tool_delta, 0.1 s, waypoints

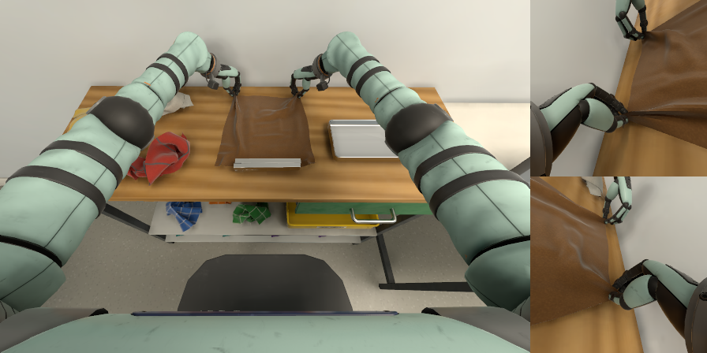R 111 482 565, -2 100 2, -77 -2 64, 0, tips 13 36 103, 17 47 105, 3 48 104. L -107 484 576, 2 100 2, -72 3 -70, 0, tips 12 -36 103, 18 -47 105, 3 -46 104. Base. Head 0 55. Camera 1355, 0 88 47, 100 0 0

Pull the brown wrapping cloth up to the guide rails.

R500500500t501507498i500493498m500498499 L500500500500500501500t501490496i499507497m500501499 B500500500 E499500
